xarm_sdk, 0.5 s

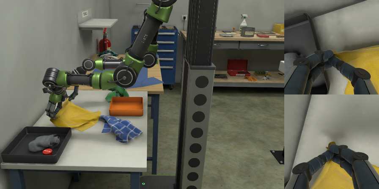R 606 -136 91, 31 0 -95, -84 -46 -27, 0, tips 0 -5 145, 12 4 146, -12 5 147. L 620 106 91, 31 0 -95, -36 -93 -12, 0, tips 0 2 143, 12 -6 146, -12 -3 146. Base. Camera 164 1305 686, 0 -93 -37, -100 -1 1
right.set_servo_cartesian([605.7, -135.8, 90.8, -164.2, -8.3, -63.6])
right.set_gripper_position(0)
right.move_thumb(0.0, -4.8, 144.7)
right.move_index(11.5, 4.0, 146.4)
right.move_middle(-11.5, 5.2, 147.0)
left.set_servo_cartesian([619.8, 105.9, 91.2, -173.1, -16.4, -23.3])
left.set_gripper_position(0)
left.move_thumb(0.0, 2.1, 142.9)
left.move_index(11.5, -5.5, 145.9)
left.move_middle(-11.5, -3.0, 146.5)
base.move(0.0, 0.0, 0.0)

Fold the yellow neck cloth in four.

right.set_servo_cartesian([624.9, -135.9, 70.5, -164.1, -8.3, -63.7])
right.set_gripper_position(2)
right.move_thumb(0.0, 14.4, 133.8)
right.move_index(11.5, -12.4, 138.2)
right.move_middle(-11.5, -11.7, 138.1)
left.set_servo_cartesian([641.1, 105.8, 70.7, -173.0, -16.5, -23.3])
left.move_thumb(0.0, -13.9, 133.6)
left.move_index(11.5, 8.5, 138.7)
left.move_middle(-11.5, 13.2, 138.4)
base.move(0.3, 0.0, 0.0)
